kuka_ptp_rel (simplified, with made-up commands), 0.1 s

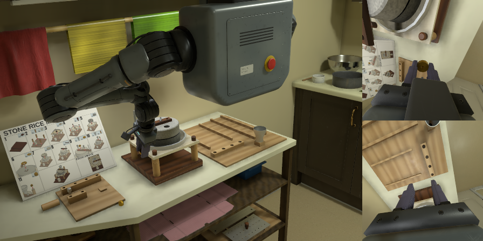R joints 111 52 -125 125 -68 0 78, 384 -266 273, 0 0 -100, -99 15 0, 44. L joints 58 49 -92 136 -82 -57 82, 319 185 182, 39 -2 -92, -92 2 -39, 28. Torso joints 719. Base. Camera -748 723 776, 77 -52 -37, -58 -81 -6

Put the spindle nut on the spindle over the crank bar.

R: PTP_REL {A1 -0.28, A2 -0.09, A3 -0.10, A4 -0.12, A5 0.22, A6 -0.25, A7 -0.05}
L: PTP_REL {A1 4.00, A2 -3.04, A3 -2.30, A4 -1.04, A5 -0.49, A6 4.13, A7 7.32}
L: GRIP(0.0)
SET_torso({t1 2.0})
